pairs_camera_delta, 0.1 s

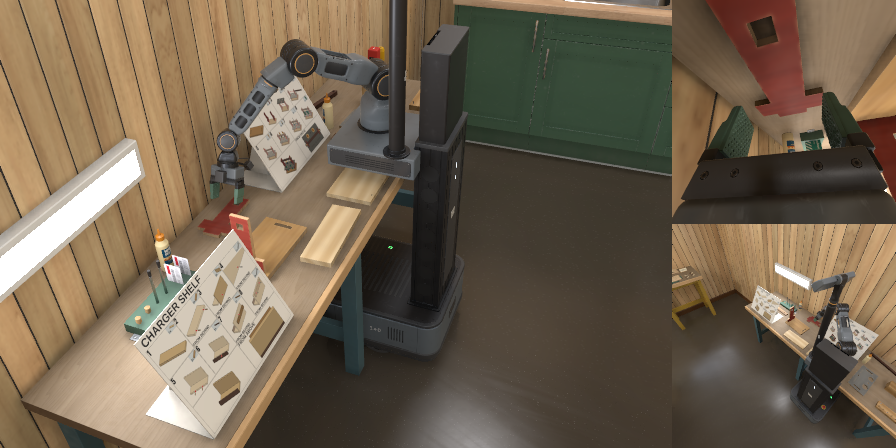R -357 -89 2156, -9 95 29, 91 20 -38, 80. Base. Camera 1305, -5 -79 -61

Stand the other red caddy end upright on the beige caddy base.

position x=+0 y=+4 z=+2 rotation rx=+0.4 ry=-2.4 rz=-0.4 | base forward=+0 left=+0 turn_left=+0.0
